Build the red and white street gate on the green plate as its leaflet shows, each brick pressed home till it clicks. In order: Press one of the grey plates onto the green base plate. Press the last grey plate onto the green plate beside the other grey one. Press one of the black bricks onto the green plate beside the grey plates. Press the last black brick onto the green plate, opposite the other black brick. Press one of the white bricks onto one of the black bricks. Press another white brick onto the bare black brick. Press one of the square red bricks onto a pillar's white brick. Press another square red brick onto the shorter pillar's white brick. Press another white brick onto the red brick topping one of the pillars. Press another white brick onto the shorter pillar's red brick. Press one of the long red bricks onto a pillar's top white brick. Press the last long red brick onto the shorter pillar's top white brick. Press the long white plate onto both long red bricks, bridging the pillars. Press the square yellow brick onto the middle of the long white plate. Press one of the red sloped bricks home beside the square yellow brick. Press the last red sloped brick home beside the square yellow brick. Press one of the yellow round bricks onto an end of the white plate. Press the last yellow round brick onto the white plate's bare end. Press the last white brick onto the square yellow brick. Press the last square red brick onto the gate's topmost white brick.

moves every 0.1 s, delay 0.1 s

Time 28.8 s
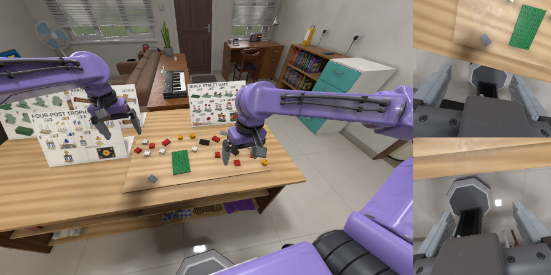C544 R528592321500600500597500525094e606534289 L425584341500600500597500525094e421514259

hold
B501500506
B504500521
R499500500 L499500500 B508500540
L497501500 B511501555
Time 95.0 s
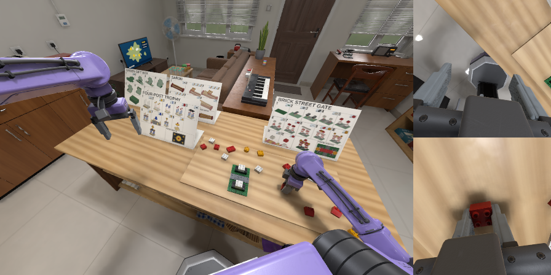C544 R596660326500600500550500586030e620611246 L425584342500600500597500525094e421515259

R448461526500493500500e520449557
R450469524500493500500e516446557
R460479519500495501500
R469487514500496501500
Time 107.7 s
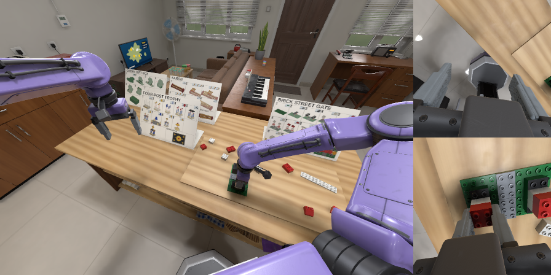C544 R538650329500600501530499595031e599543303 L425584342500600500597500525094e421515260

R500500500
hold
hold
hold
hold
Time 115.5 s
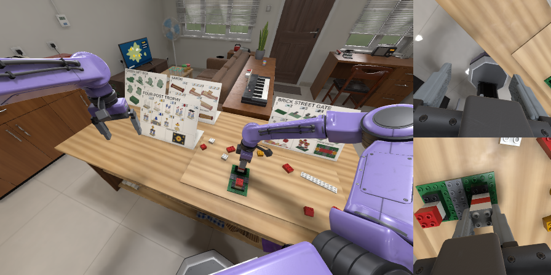C544 R545645352500600500529500596031e598546305 L425584342500600500597500525094e421515259

hold
R500506500
R500501500
R500500500
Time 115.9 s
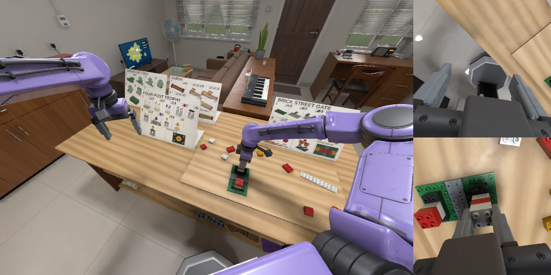C544 R546645352500600501530499596030e599546305 L425584342500600500597500525094e421515260

hold
hold
hold
R499500500500500500514
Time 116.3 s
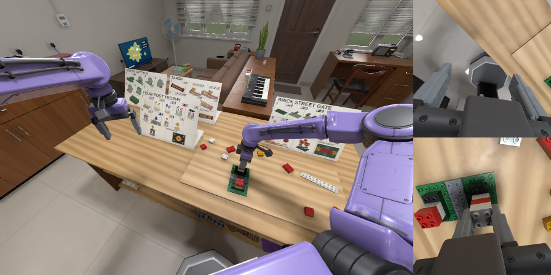C544 R546645351500600500530500596030e599545304 L425584342500600500597500525094e421515259

hold
hold
R500500499
R500497499
R499484501500501500500e504497495
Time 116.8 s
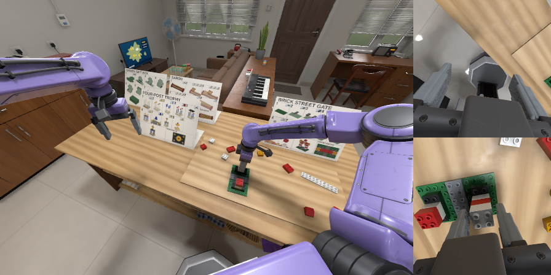C544 R545645351500600500530500596044e598545304 L425584342500600500597500525094e421515259

R496469505500503500500e502491493
R485458518500507500500e489486500
R473457532500511500500
R461478545499514500500
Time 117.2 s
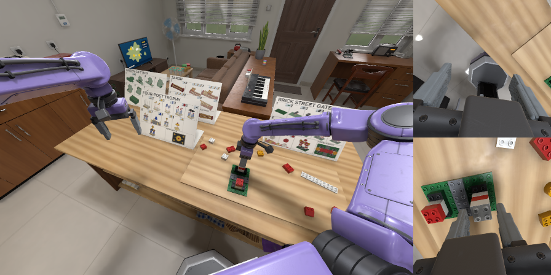C544 R544638353500600500532500595044e599543302 L425584342500600500597500525094e421515259

R454503552499516500500
R457526548500515500500
R464537539501513500500
R476538526501510500500e466528522
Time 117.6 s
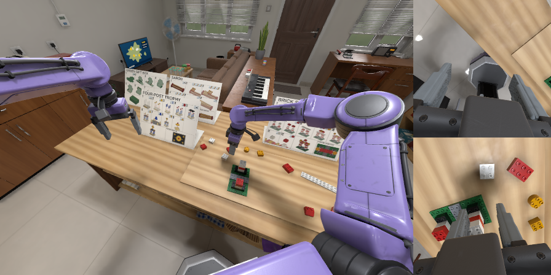C544 R532634367501600499546501589044e583542311 L425584342500600500597500525094e421515259

R486532515501507501500e480523514
R494521507
R498512503
hold
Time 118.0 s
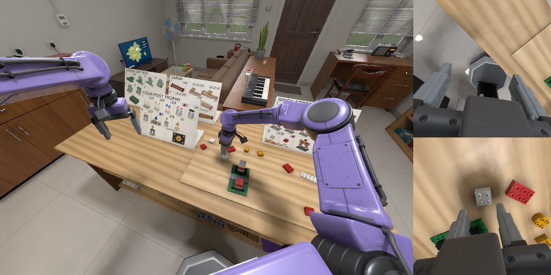C544 R526645373500600499554501584044e573550317 L425584342500600500597500525094e421515259

hold
hold
hold
R501517500500502500500
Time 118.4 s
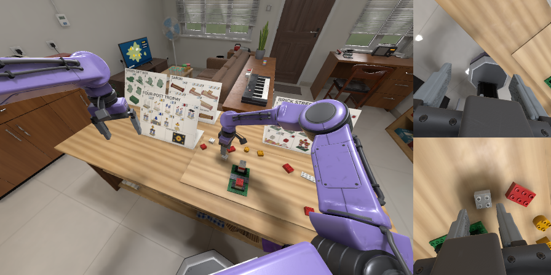C544 R526646374500600500555500584044e573550317 L425584342500600500597500525094e421515259

R501533500500503500500
R501541500
R501537501
R501526501
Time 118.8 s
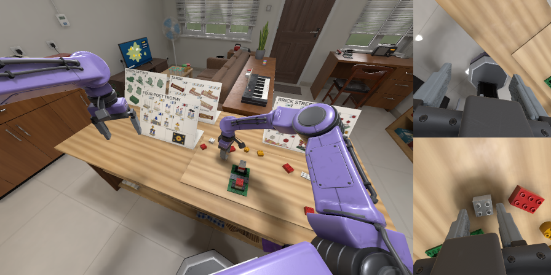C544 R526653374500600499557500582044e571554319 L425584342500600500597500525094e421515259

R501517500
R500509500
hold
hold
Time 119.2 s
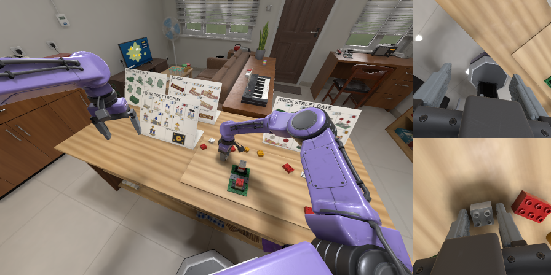C544 R526660374500600500557500582044e570557320 L425584342500600500597500525094e421515259

hold
hold
R500500499500500500460
R500500499500500500460
R500500499500500500460
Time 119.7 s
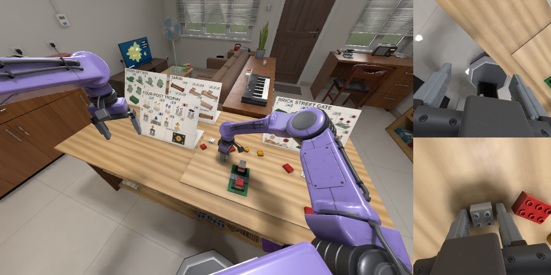C544 R526660374500600500557500582040e569558320 L425584342500600500597500525094e421515259

R500500500
hold
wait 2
R500484497e507491497
R502467493500498500500e513479492
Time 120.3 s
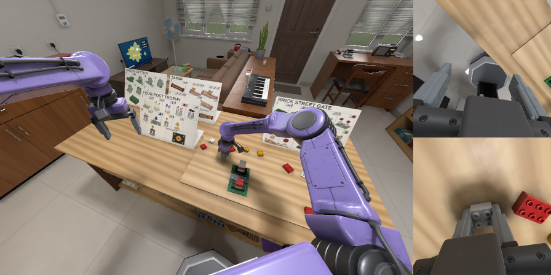C544 R526660374500600500557500582030e569558320 L425584342500600500597500525094e421515259

R505448480500495500500e525464484
R510440465500491499500e534455476
R514442447500488499500e543454468
R517450434499486499500e548458463
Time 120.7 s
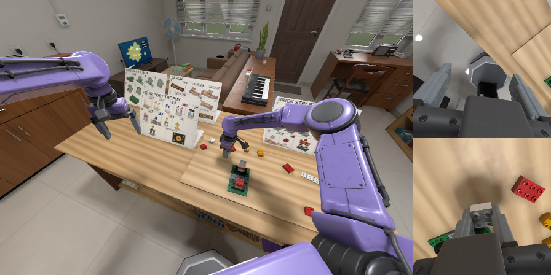C544 R528646368500600501552499585030e576549316 L425584341500600500597500525094e421515259

R520464423499486500500e550467459
R521477419499486500500e549476459
R520490423499487500500e543486463
R517500432498489499500e535495471
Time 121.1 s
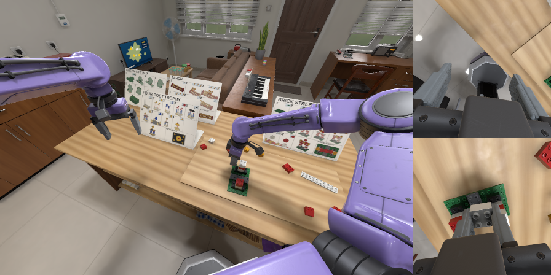C544 R534635346500600501539499592030e591537304 L425584342500600500597500525094e421515259

R512508448498491499500
R508513464
R505511480
hold
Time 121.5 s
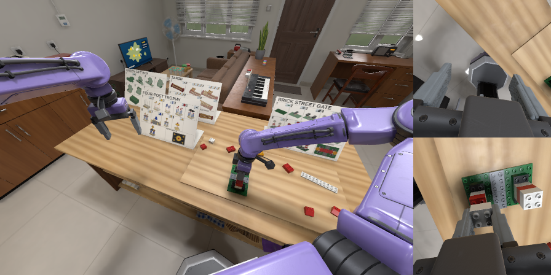C544 R538636330500600500531500595030e600536297 L425584342500600500597500525094e421515259

R501503496
hold
hold
R500500500
R500501500
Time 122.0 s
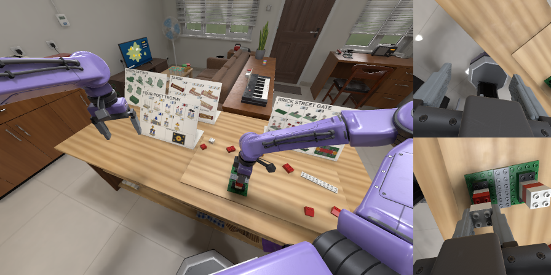C544 R538638328500600500530500595030e601536297 L425584342500600500597500525094e421515259

R500506500
R500512500
R500515501
R500515501
R500513500501499501500
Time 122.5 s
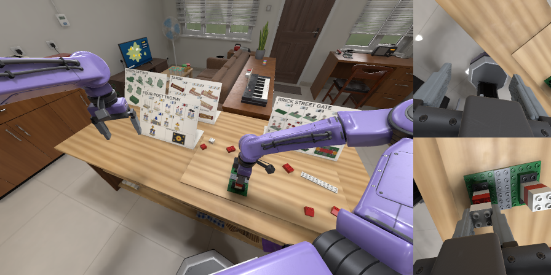C544 R538640328500600500530500595030e600537298 L425584342500600500597500525094e421515259

R500509500
hold
R500502500500500500500
hold
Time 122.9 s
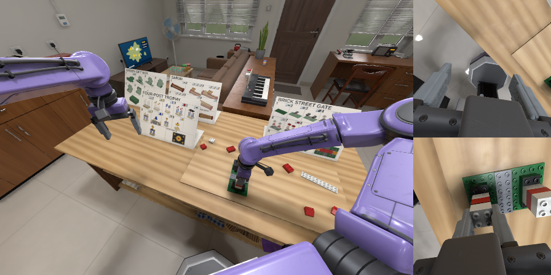C544 R538643328500600500530500595030e599538299 L425584342500600500597500525094e421515259

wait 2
R501502499
hold
R502502499
R502503499
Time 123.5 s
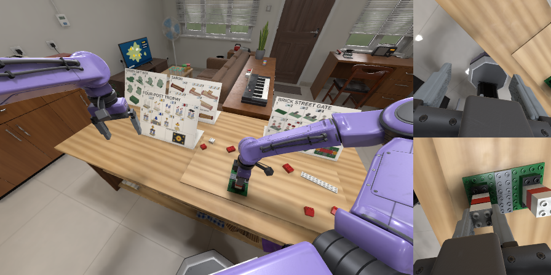C544 R538643329500600500530500595030e599538300 L425584342500600500597500525094e421515259

R502506499
R501508500
R500511500
R500512500
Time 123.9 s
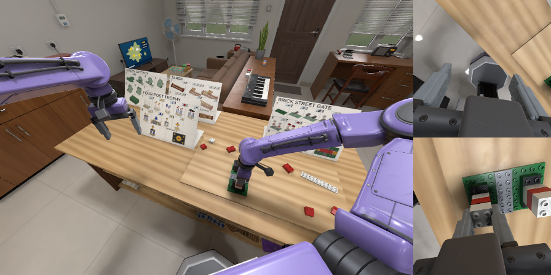C544 R538644329500600500530500595030e599539300 L425584342500600500597500525094e421515259

hold
hold
R501505499
R501501499e504503499
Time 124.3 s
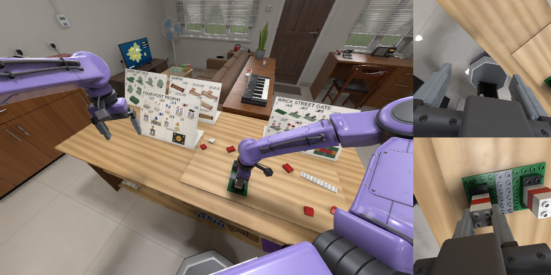C544 R538645329500600501530499595030e598539301 L425584342500600500597500525094e421515260

R501500499
hold
hold
hold
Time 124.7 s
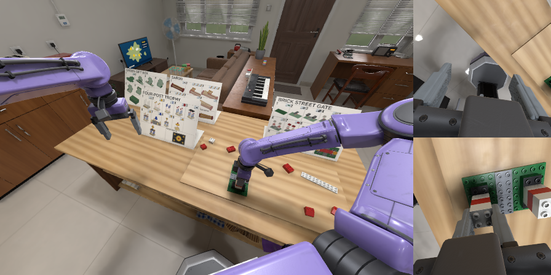C544 R538645328500600501530499595030e599539300 L425584342500600500597500525094e421515259

hold
R500500500499501500514
hold
hold
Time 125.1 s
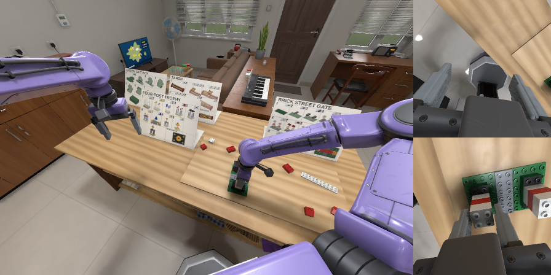C544 R538645328500600500530500595044e599539300 L425584342500600500597500525094e421515259

R500500500500500500500
R500498500
R500486501500499500500
R500471505500497500500
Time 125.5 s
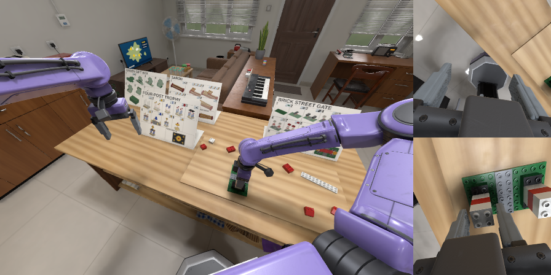C544 R538645328500600500530500595044e599539300 L425584342500600500597500525094e421515259

R499454515500492500500e509489484
R498445528500486500500e506491487
R497450545500482500500e498497499
R496463560500480500500e487501512
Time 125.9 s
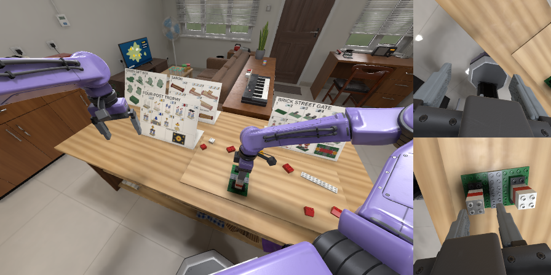C544 R538631333500600500522500598044e601536296 L425584342500600500597500525094e421515259

R496482571500479500500e477508525
R496498576500478500500e470516533
R496513577500478500500e466523537
R496523576501478500500e463530539
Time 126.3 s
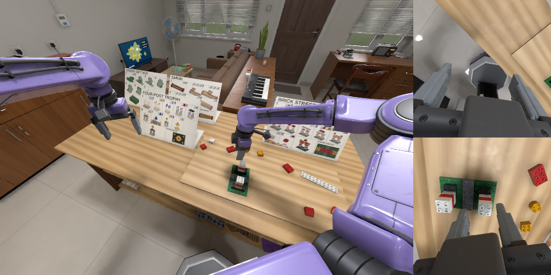C544 R537625354500600500499500600044e596538301 L425584342500600500597500525094e421514259

R496531574501479500500e461536538
R496537570501479500500e459542536
R497539561501481500500e462544530
R497539550502483500500
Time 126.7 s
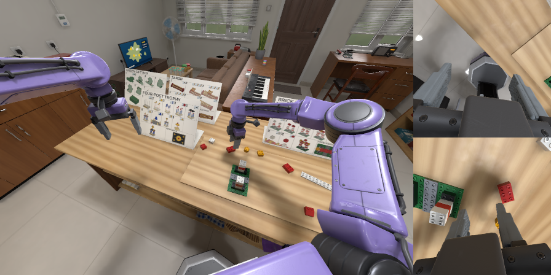C544 R536634377500600499477501597044e584548313 L425584342500600500597500525094e421515259

R498534535502488500500
R499528522
R500518512
R500510506501499500500
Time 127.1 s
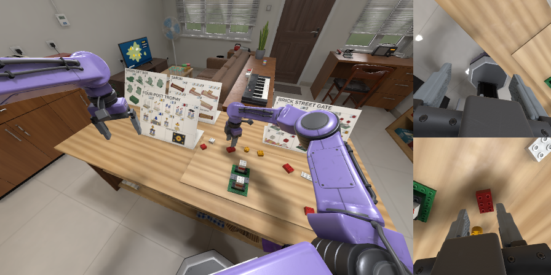C544 R535644388500600499464501593044e574559319 L425584341500600500597500525094e421515259

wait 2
R500501500
hold
R500503499
R501517500
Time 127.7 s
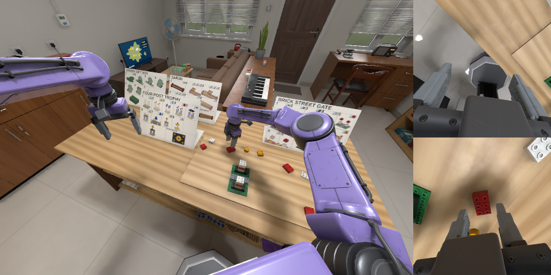C544 R535646389500600500464500593044e573561320 L425584342500600500597500525094e421515259

R502533500
R502540500
R502536500
R501526500
